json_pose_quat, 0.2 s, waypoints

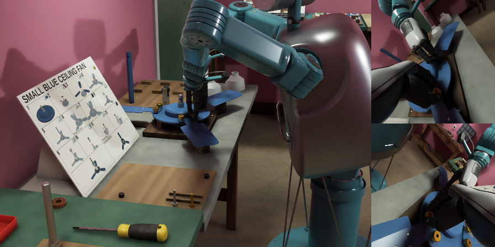R 465 -66 78, 0 0 -100, -15 99 0, 10, tips 14 34 124, 24 58 125, 6 59 124. L 467 56 78, -1 0 -100, -44 90 1, 10, tips 15 -34 124, 24 -59 125, 6 -59 125. Base. Camera 146 1512 616, 22 -91 -36, -97 -23 -2
{"right": {"position": [0.465, -0.066, 0.078], "rotation": [0.002, -0.073, 0.997, -0.001], "gripper": 0.010, "thumb": [0.014, 0.034, 0.124], "index": [0.024, 0.058, 0.125], "middle": [0.006, 0.059, 0.124]}, "left": {"position": [0.467, 0.056, 0.078], "rotation": [0.003, 0.227, -0.974, -0.002], "gripper": 0.010, "thumb": [0.015, -0.034, 0.124], "index": [0.024, -0.059, 0.125], "middle": [0.006, -0.059, 0.125]}, "base": [0.000, 0.000, 0.000]}

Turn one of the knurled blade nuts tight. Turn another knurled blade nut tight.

{"right": {"position": [0.466, -0.065, 0.079], "rotation": [0.002, 0.032, 0.999, -0.001], "gripper": 0.000, "thumb": [0.019, 0.052, 0.118], "index": [0.023, 0.051, 0.122], "middle": [0.006, 0.052, 0.121]}, "left": {"position": [0.467, 0.055, 0.079], "rotation": [-0.003, 0.128, -0.992, 0.000], "gripper": 0.000, "thumb": [0.016, -0.048, 0.119], "index": [0.023, -0.051, 0.122], "middle": [0.006, -0.052, 0.122]}}
